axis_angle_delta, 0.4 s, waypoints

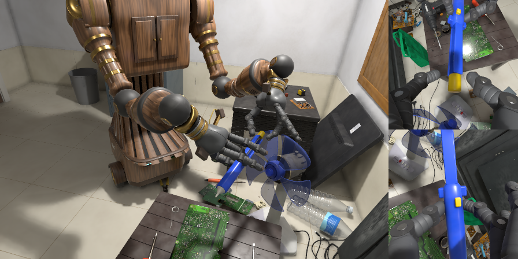R 707 -16 255, 33 64 -69, 77 24 59, 18, tips 0 -18 144, 23 78 145, 0 18 146, -23 77 145. L 653 118 280, 38 -59 -71, -91 -39 -17, 37, tips 0 28 144, 23 -103 129, 0 -26 146, -23 -103 129. Camera 1121 -414 685, -73 45 -51, 51 86 3

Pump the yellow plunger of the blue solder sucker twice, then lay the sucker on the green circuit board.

right position: 0.1 0.0 0.1; rotation: -0.42 0.90 0.15 6.3; gripper: 0.3; thumb: 0.0 2.9 -1.5; index: 0.0 0.0 0.0; middle: 0.0 -4.3 -2.7; ring: 0.0 0.0 0.0
left position: -1.9 3.7 0.6; rotation: 0.35 -0.92 -0.19 14.6; gripper: 3.8; thumb: 0.0 0.1 0.0; index: 0.0 0.1 0.0; middle: 0.0 0.0 0.0; ring: 0.0 0.1 0.0
